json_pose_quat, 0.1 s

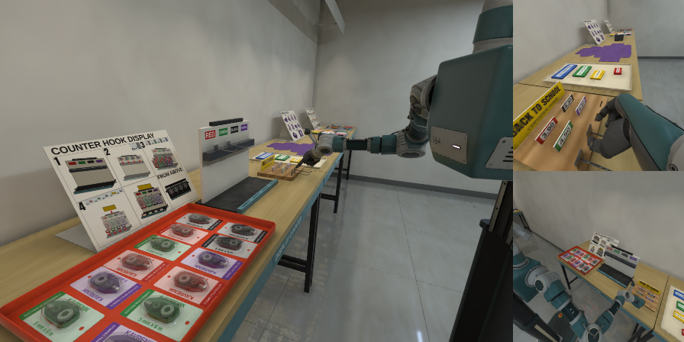R 398 -694 67, 64 -17 -75, -25 -97 0, 20, tips 15 23 124, 15 71 126, 7 44 74, -10 40 66, -21 39 59. Base. Camera 400 585 400, 16 -94 -28, -98 -18 2
{"arm": {"position": [0.398, -0.694, 0.067], "rotation": [0.045, 0.928, -0.118, 0.352], "gripper": 0.020, "thumb": [0.015, 0.023, 0.124], "index": [0.015, 0.071, 0.126], "middle": [0.007, 0.044, 0.074], "ring": [-0.010, 0.040, 0.066], "little": [-0.021, 0.039, 0.059]}, "base": [0.000, 0.000, 0.000]}

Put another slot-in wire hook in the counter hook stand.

{"arm": {"position": [0.403, -0.695, 0.061], "thumb": [0.015, 0.022, 0.124], "index": [0.015, 0.070, 0.126], "middle": [0.006, 0.043, 0.074], "ring": [-0.010, 0.040, 0.065]}}
